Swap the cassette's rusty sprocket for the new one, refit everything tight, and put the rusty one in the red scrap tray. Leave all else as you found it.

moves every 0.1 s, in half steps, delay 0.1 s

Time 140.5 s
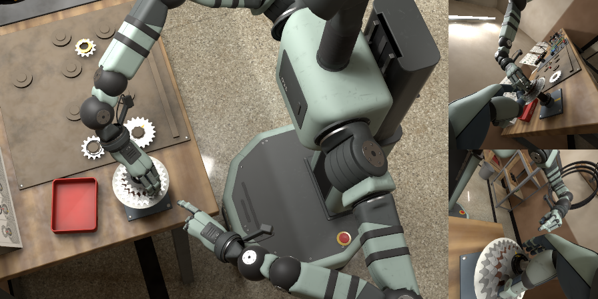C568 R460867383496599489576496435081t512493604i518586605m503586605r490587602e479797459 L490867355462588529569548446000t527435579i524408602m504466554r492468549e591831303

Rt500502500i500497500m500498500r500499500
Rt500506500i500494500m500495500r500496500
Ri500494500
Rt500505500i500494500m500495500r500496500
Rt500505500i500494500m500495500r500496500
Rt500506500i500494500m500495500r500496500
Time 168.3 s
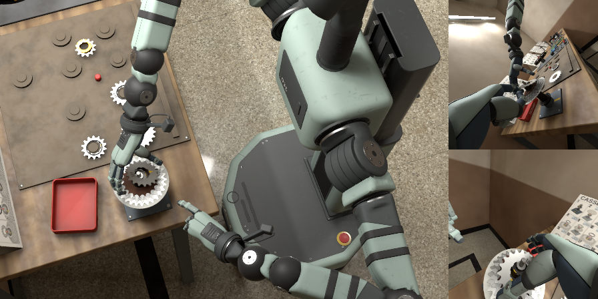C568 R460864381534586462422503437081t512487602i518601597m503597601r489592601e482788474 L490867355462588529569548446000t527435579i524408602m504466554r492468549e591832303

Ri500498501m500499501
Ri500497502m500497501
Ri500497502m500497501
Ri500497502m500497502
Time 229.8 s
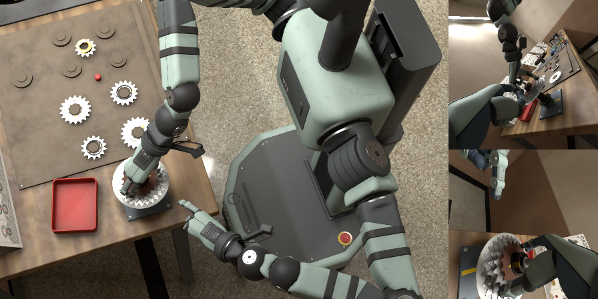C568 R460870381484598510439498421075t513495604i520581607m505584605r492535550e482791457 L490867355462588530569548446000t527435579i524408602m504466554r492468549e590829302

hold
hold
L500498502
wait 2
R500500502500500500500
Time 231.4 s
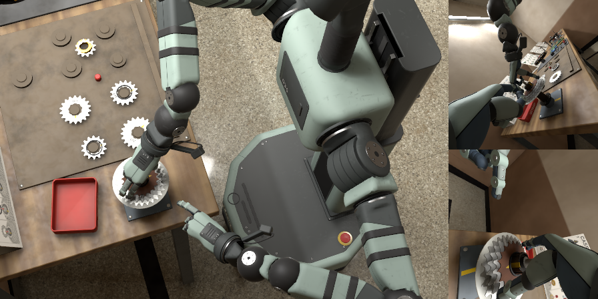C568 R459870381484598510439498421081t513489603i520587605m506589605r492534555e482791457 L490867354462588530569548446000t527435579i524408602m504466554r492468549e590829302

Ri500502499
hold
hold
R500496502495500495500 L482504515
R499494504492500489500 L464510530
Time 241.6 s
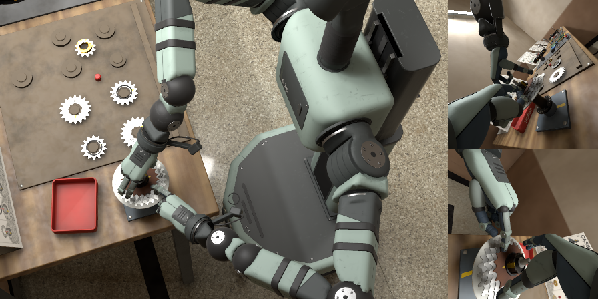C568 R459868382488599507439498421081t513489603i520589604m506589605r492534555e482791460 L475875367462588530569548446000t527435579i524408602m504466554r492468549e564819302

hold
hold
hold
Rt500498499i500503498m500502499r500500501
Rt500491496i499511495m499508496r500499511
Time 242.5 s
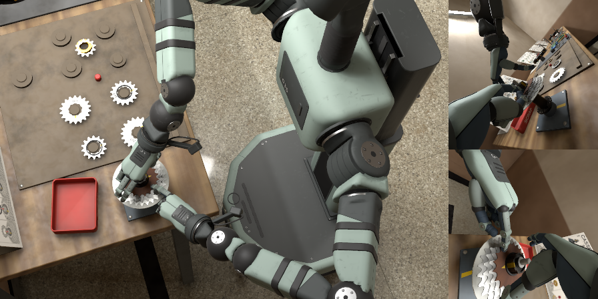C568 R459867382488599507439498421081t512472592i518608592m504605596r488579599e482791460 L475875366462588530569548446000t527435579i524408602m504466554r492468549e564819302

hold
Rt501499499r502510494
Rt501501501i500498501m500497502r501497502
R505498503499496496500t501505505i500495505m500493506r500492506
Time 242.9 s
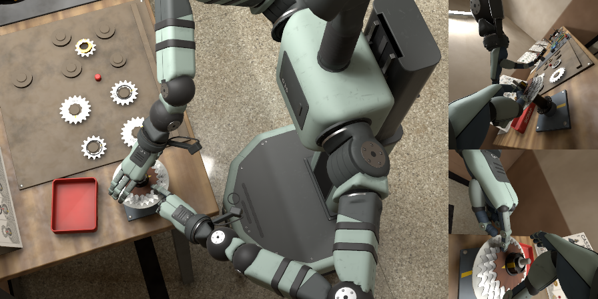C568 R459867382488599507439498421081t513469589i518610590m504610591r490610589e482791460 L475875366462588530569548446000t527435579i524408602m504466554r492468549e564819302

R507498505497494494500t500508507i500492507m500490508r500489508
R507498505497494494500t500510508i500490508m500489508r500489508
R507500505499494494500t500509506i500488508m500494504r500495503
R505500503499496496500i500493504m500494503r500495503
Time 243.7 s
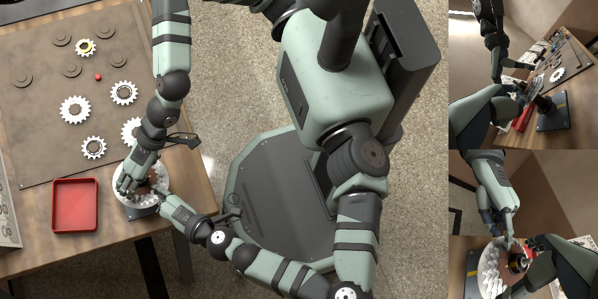C568 R461867382493600505443500418081t513481599i517594602m504595602r490595599e480791463 L475875366462588530569548446000t527435579i524408602m504466554r492468549e564819302

Rt500503501
Rt500503501i500499500
Rt500499500i500501500
Rt500501501
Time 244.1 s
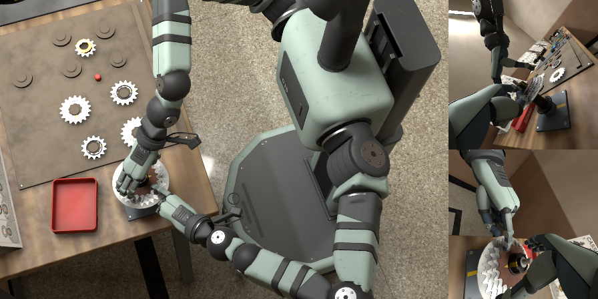C568 R461867382493600505443500418081t513482599i517593602m504595602r490595599e480791463 L475875366462588530569548446000t527435579i524408602m504466554r492468549e564819302

Rt500502501i500501500m500499500
Rt500502501m499500500
hold
Rm500501500
L502502502
L502506502
L500508502
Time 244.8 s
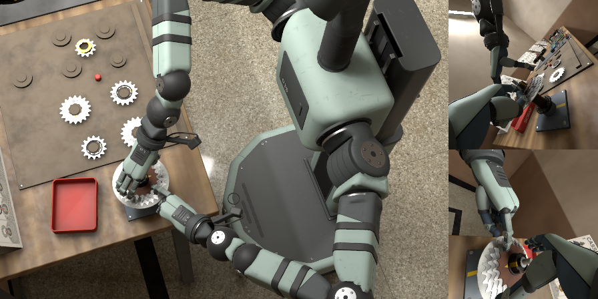C568 R461867382493600505443500418081t513484600i517594602m503595602r490595599e480791463 L475876366462588530569548446000t527435579i524408602m504466554r492468549e564819302

L500510502
L502510502
L503510504
L501512504
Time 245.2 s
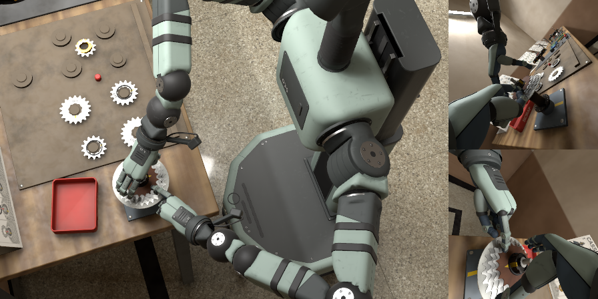C568 R461867382493600505443500418081t513484600i517594602m503595602r490595599e480791463 L475878366462587530569549446000t527435579i524406601m504466554r492468549e564820302

L500498502500500500500
L500496502498500498500
Li500504501
hold
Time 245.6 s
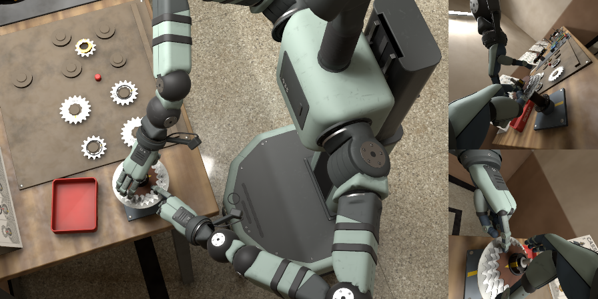C568 R461868382493600505443500418081t513484600i517594602m503595602r490595599e480791463 L475878366462587530569549446000t527435579i524406601m504466554r492468549e564820302

hold
Li500503501
Li500504501
R500500502 Li500504502
R500504502
R503508504
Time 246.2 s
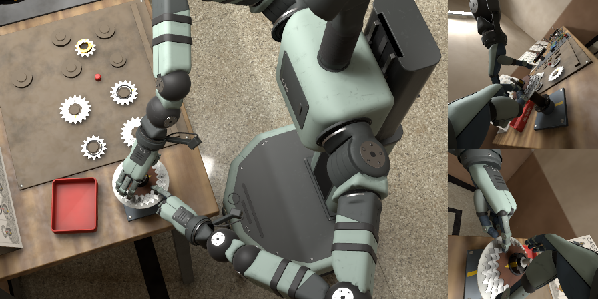C568 R461868382493600505443500418081t513484600i517594602m503595602r490595599e480792463 L475877366462587530569549446000t527435579i524407601m504466554r492468549e564820302

R503508504 Li499505502
R500508502
R500508502
R502506502
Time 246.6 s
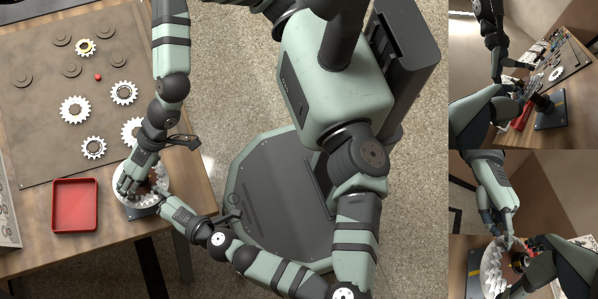C568 R461870382493600505443500418081t513484600i517594602m503595602r490595599e480793462 L475877366461587530569549446000t527435579i524407602m504466554r492468549e564820302

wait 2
Ri500499500
Rt500504502i500496502m500496502r500496502 Li500505501
Rt500505503i500495503m500495503r500495503
hold
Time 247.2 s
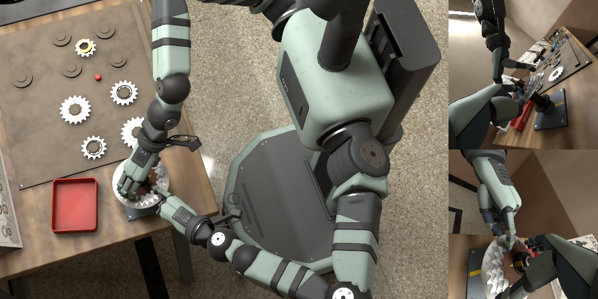C568 R461870382493600505443500418081t513487602i517591603m503592604r490592601e480793462 L475877366461587530569549446000t527435579i524408602m504466554r492468549e564820302

Rt500504502i500495502m500495501r500495501
Rt500505502i500499500m500499500r500494500 Li499506502
hold
Rt500504501i500501500m500501500r499500500
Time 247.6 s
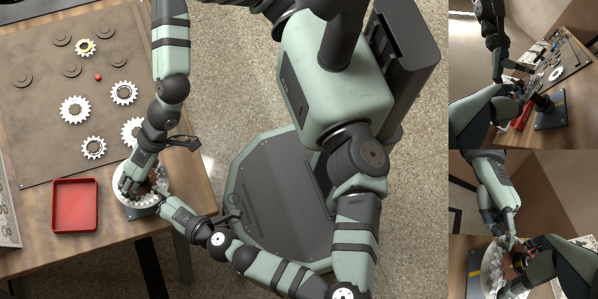C568 R461870382493600505443500418081t513492604i517590604m503591605r490587602e480793462 L475877366462587530569549446000t527435579i524408602m504466554r492468549e564820302

Rt500504501i500501500r500501500
Rt500506500i500501500
hold
Rt500504500
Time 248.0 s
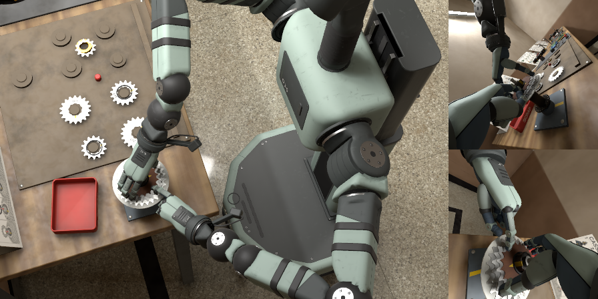C568 R461870382493600505443500418081t513498605i518591603m503592605r490588602e480793462 L475877366461587530569549446000t527435579i524408602m504466554r492468549e564820302

Rt499500500i500497501m500498500r500498501
Rt500505501i500495502m500497501 Li500506502
hold
Rr500499500
hold
Rt500505501
Li499505502
Rr500498500
hold
R501500504 Li499505502
L502500502
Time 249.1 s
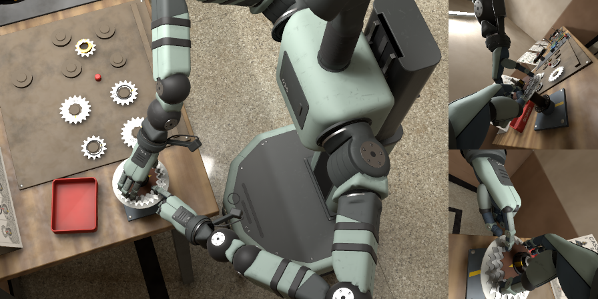C568 R461870382493600505443500418079t513498605i518589604m503591605r489587602e480793462 L475877366461587530569549446000t527435579i524408602m504466554r492468549e564820302

L502496502
L502494502i499504502
L502492502
L510488496i500503501
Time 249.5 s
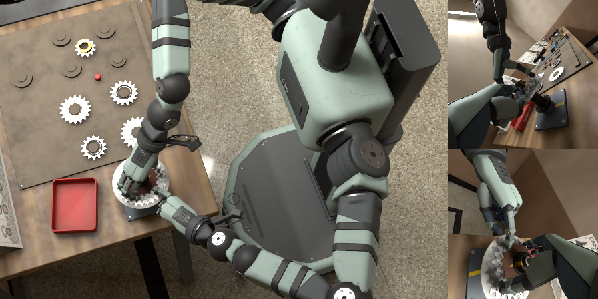C568 R461870382493600505443500418079t513498605i518589604m503591605r489587602e480793462 L475876366462588530569548446000t527435579i523410603m504466554r492468549e564819302

L518482489i500503501
L526480486i501499499
L528480483i501496498
Rr500498500 L520484487i501495498
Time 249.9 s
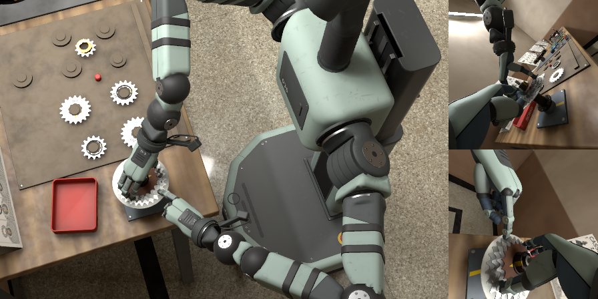C568 R461870382493600505443500418079t513498605i518589604m503591605r489586602e480793462 L480873363462588530569548446000t527435579i524411603m504466554r492468549e573820301

L510492496
hold
hold
L500498502
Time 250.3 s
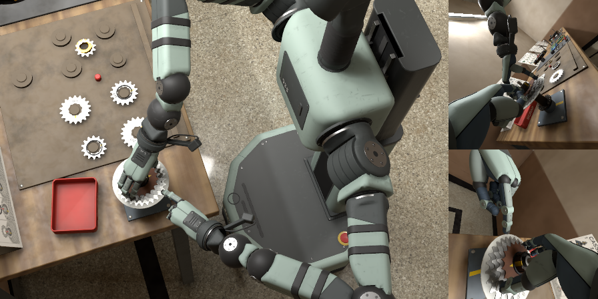C568 R461870382493600505443500418078t513499605i518589604m503591605r490584602e480793462 L481872362462588529569548446000t527435579i525408602m504466554r492468549e574821301

Ri500498501
Rt500502500i500499500m500499500
Rt500499500i500501500m500501500
Rr500501500
Rt500499500i500502499m500501499
Rt500499500i500502499m500502499r500502500
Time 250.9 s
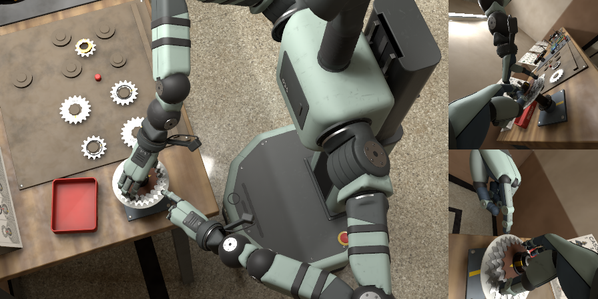C568 R461870382493600505443500418080t513497605i518589604m503591605r490584602e480793462 L481872362462588529569548446000t527435579i525408602m504466554r492468549e575821301

Rt500499500i500503498r500503500
Rt500495499i500508495m500505497r500506500
Rt500491497i500510494r500508498
Ri500510493m500502499
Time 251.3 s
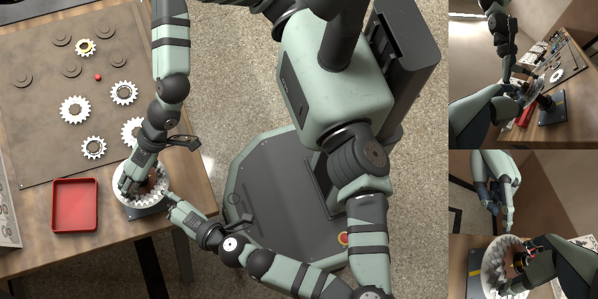C568 R461871382493600505443500418081t513494604i518591603m503595603r489590602e480793462 L481872362462588529569548446000t527435579i525408602m504466554r492468549e575821301

Rt500494497i500504497m500499500
Ri500498500m500497501r500501500
Ri500496502
Ri500496503
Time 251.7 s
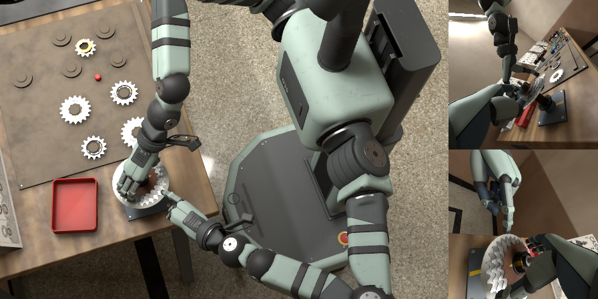C568 R461871382493600505443500418081t513487601i518596600m503594603r489594600e480793462 L481872362462588529569548446000t527435579i525408602m504466554r492468549e575821301

Rt500499500
hold
Ri500499500
hold
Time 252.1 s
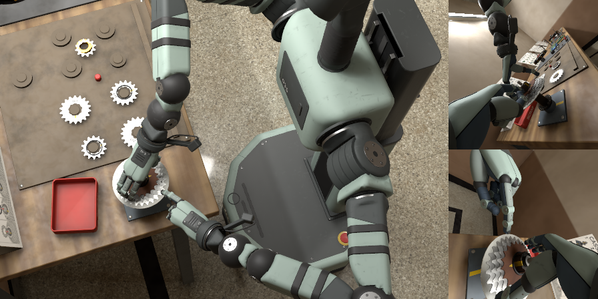C568 R461871382493600505443500418081t513486601i518592603m503593603r489594601e480793462 L481872362462588529569548446000t527435579i525408602m504466554r492468549e575821301

R500496502 L491502509
R498494502500498498500 L479506520
R496494503 L474512525
R499496504498500498500 L475516522
L486514514
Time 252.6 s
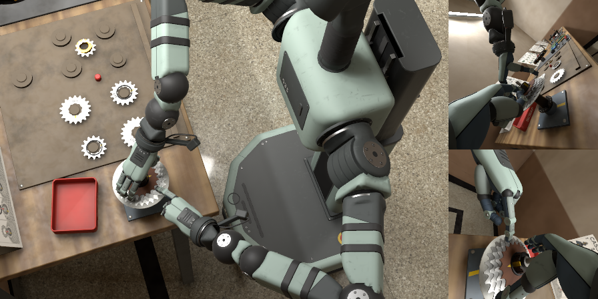C568 R460870382494600505444501417081t513486601i518593602m503593603r489594601e480793463 L476874365462588529569548446000t527435579i525408602m504466554r492468549e566819302

R502498502500500500500 L497506507
hold
hold
hold
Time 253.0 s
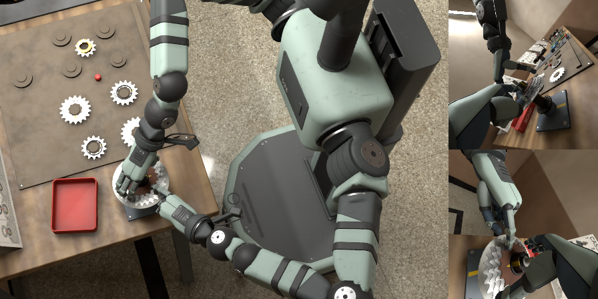C568 R461870382494600504443500418081t513486601i518593602m503593603r489594601e480793463 L475875366462588529569548446000t527435579i525408602m504466554r492468549e564819302

L501500504
L501504504
L502508502
L502510502
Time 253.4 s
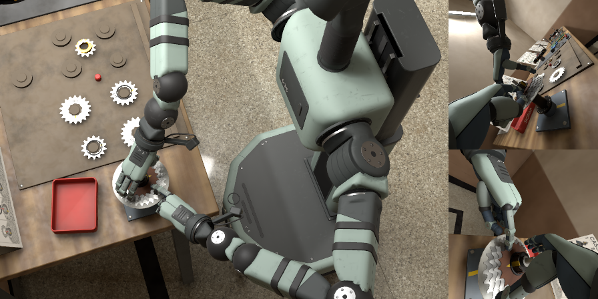C568 R460870382494600504443500418081t513486601i518593602m503593603r489594601e480793463 L475876367462588529569548446000t527435579i525407602m504466554r492468549e564819302

L502510502
L500508502
L500510502
L501512504
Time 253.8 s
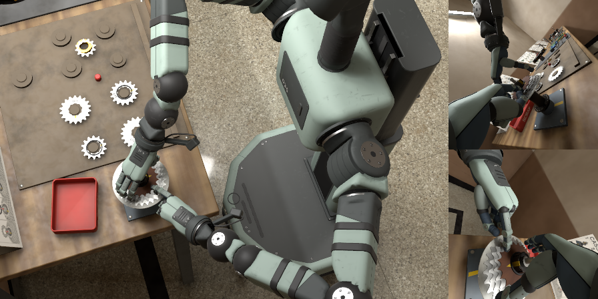C568 R461870382494600504443500418081t513486601i518593602m503593603r489594601e480793463 L475878366462587530569549446000t527435579i525405601m504466554r492468549e563820302

L500498502i499503501
Li499505502
hold
Li499505502
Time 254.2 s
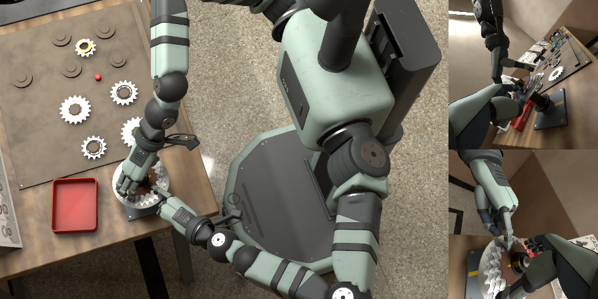C568 R460870382494600504443500417081t513486601i518593602m503593603r489594601e480793463 L475878366461587530569549446000t527435579i525405601m504466554r492468549e563820302

Li499505502
Li499505502
Li499506502
R500502502
R500504502
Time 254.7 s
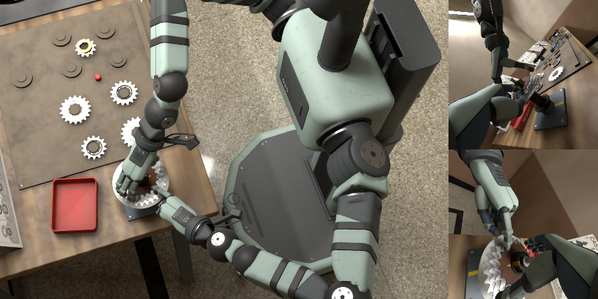C568 R460870382494600504443500418081t513486601i518593602m503593603r489594601e480793463 L475877366461587530569549446000t527435579i524407602m504466554r492468549e563820302

L502502502
hold
Li499506502
hold
Rt500501501i500498501m500499501r500496501
Rt500504502i500495502m500496502r500493502
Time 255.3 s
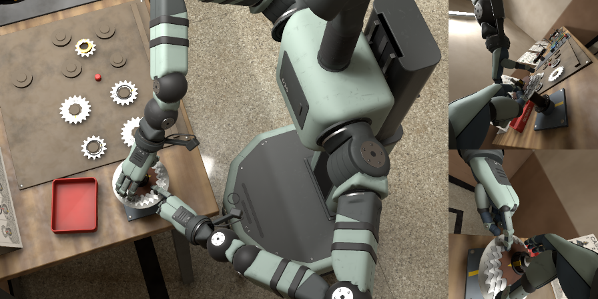C568 R460870382494600504443500418081t513486601i518593602m503593603r489593601e479793463 L475877367461587530569549446000t527435579i524407602m504466554r492468549e563820302

Rt500505502m500496502
Rt500505502i500496502m500495501
Ri500502499m500496500r500495500
R503500504t500502501m500501500 Li499507502
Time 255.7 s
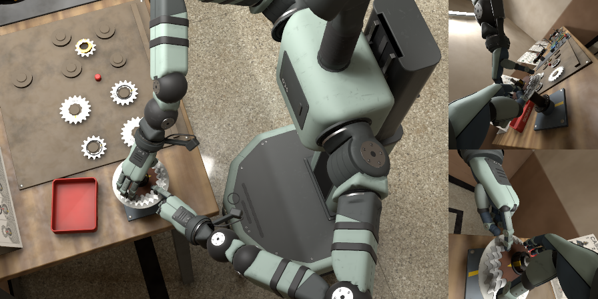C568 R460870382494600504443500418081t513491604i518589604m503589605r489586602e479793463 L475877366461587530569549446000t527435579i524407602m504466554r492468549e563820302

Rt500503501r500496500
Rr500501500
Rt500505501i500502500 L502502502
Rt499505500
Li500506502
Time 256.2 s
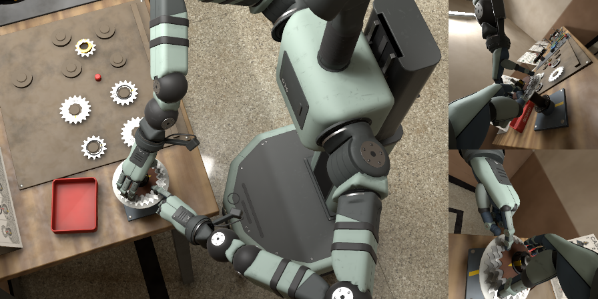C568 R461870382494600504444500417081t513496605i518593603m503591605r489587602e479793463 L475877367461587530569549446000t527435579i524408602m504466554r492468549e563820302

hold
Rt500503501i500495502m500498500
Rt500507502i500492503m500496501r500498500
Rt500508502 Li500505502
Rt500508501
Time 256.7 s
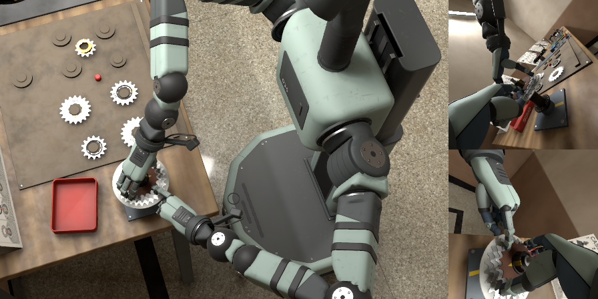C568 R461870382494600504443500418080t513497605i518589604m503590605r489586602e479793463 L475877366461587530569549446000t527435579i524408602m504466554r492468549e563820302

Rr500498501
hold
hold
Rr501499500
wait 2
L502498502
L502494502
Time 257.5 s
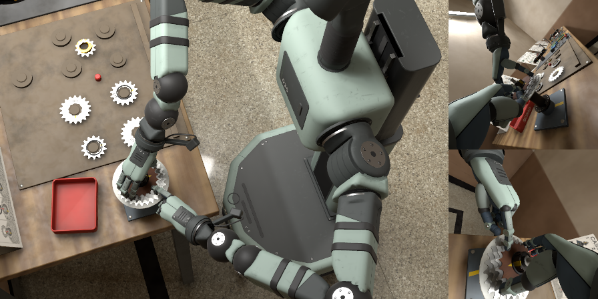C568 R461870382494600504443500417079t513497605i518589604m503590605r490586602e479793463 L475877366461587530569549447000t527435579i524408602m504466554r492468549e564819302

L502492502i499505501
L504490499
L513486494i499502500
L522482488i500499500
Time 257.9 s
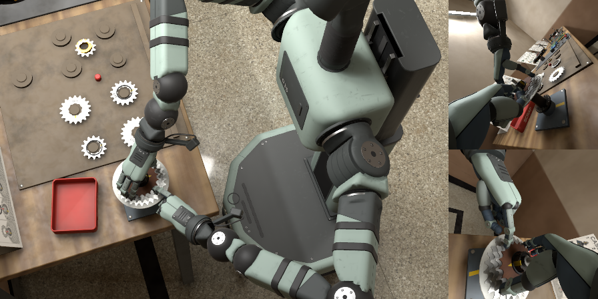C568 R460870382494600504443501418079t513497605i518589604m503590605r490586602e479793463 L475876366462588530569548446000t527435579i524413603m504466554r492468549e566819302

L528478483i501496499
L526480484i501495499
L517488491
hold
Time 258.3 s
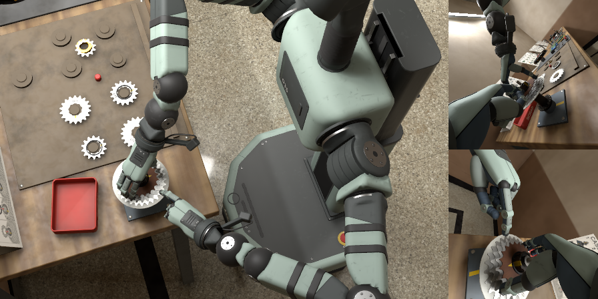C568 R461870382494600504443500417079t513497605i518589604m503590605r490586602e479793463 L480872362462587530569548446000t527435579i524410603m504466554r492468549e573820301

hold
hold
R500496502498500498500 L522488486
R500494502495500495500 L542478471
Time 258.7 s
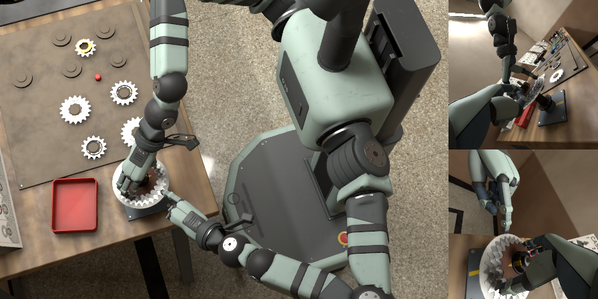C568 R460870382495600504444500417079t513497605i518589604m503590605r490586602e479793463 L481872362462588529569548446000t527435579i524408602m504466554r492468549e577821301

R503494504495500493500 L547474468500500500500
R501496504495500495500 L540478473
R498498502497500496500t500507501i500497501m500498500r500499500 L522488486
Rt500507501m500498500
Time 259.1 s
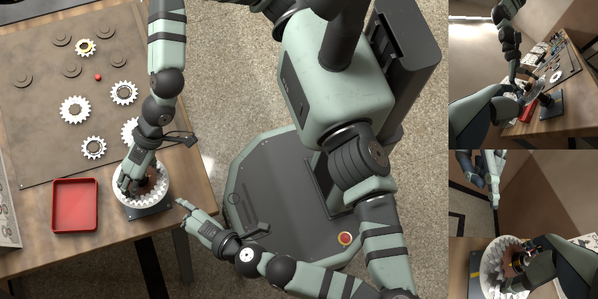C568 R461870382499600501444500417075t513499605i518585606m503588606r490585602e478794466 L490867355462587530569548446000t527435579i524408602m504466554r492468549e590829302

hold
Rr500499500
R502498502
hold
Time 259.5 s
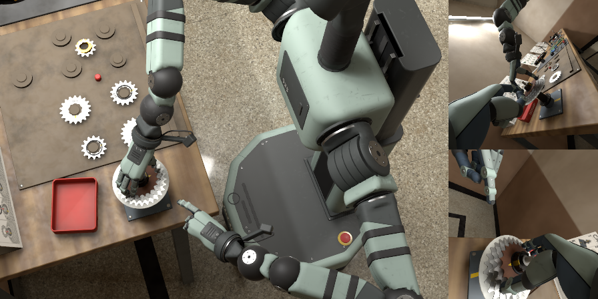C568 R461870382500600501444501417074t513499605i518584606m503586606r490584602e478794466 L490867355462588529569548446000t527435579i524408602m504466554r492468549e590829302

Rr500499500
hold
Rm500499500
Rt500503500i500501500m500501500r500501500
Rt500495498i500505498m500504499r500506499
Rt500488497i500508497m500507498r500510498
Rt500487496i500508496
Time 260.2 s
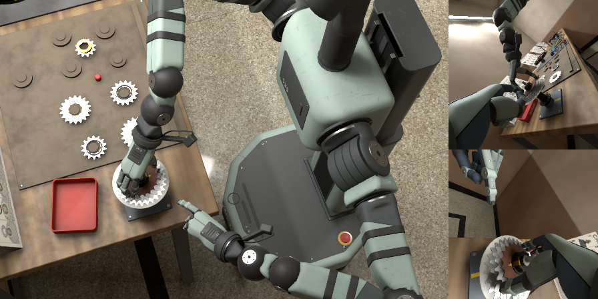C568 R461870382499600501444500417080t513495604i518586605m503589605r490589601e478794466 L490867355462588529569548446000t527435579i524408602m504466554r492468549e590829302

R501500504i500508497
Ri500506497
Ri500503498
hold
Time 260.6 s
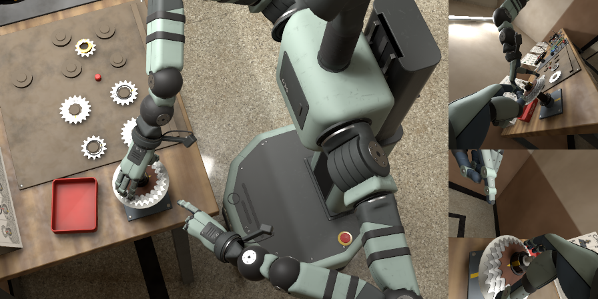C568 R460870382499600501444500417081t513486601i518590604m503593604r490593600e478794466 L490867355462588529569548446000t527435579i524408602m504466554r492468549e590829302

hold
R500486500503508504500 L484506515
R498476498506516509500 L466514528
R498474498508518511500 L459520535
R498478500508516509500 L459520535
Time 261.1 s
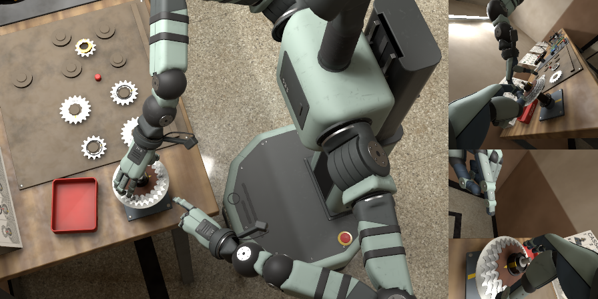C568 R460867382496600503439500421081t513486601i517589604m503593604r490593600e480792463 L487869357462588529569548446000t527435579i524408602m504466554r492468549e584824301

R500486502503510506500 L463516534
L470512529
L483506519
L495502507
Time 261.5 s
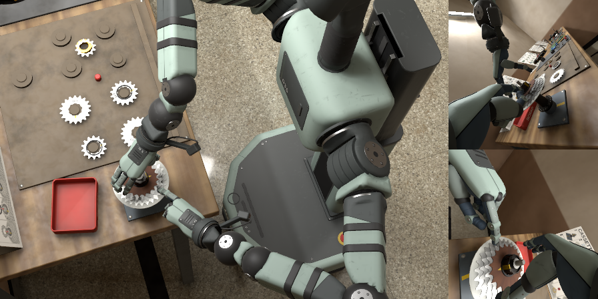C568 R459864382493600506433500426081t513486601i517589604m503593604r490593600e483789459 L478873364463588529569548446000t527435579i524408602m504466554r492468549e568818302

R502498502
hold
hold
hold
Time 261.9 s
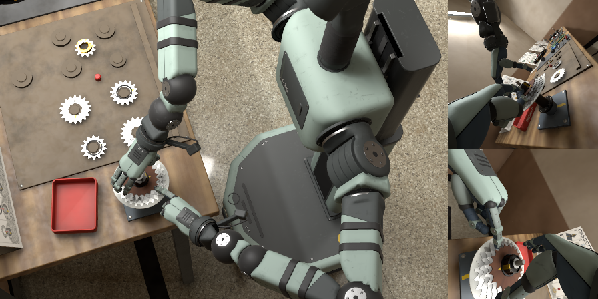C568 R460864381492599507433500426081t513486601i517589604m503593604r490593600e483789459 L477873364462588530569548446000t527435579i524408602m504466554r492468549e568818302

Rt500501501r500499500 L501498504
Rt500502501i501502499m501499500r499481502
Rt500503502i502500500m501498501r500454491
Rm502497501r502444466
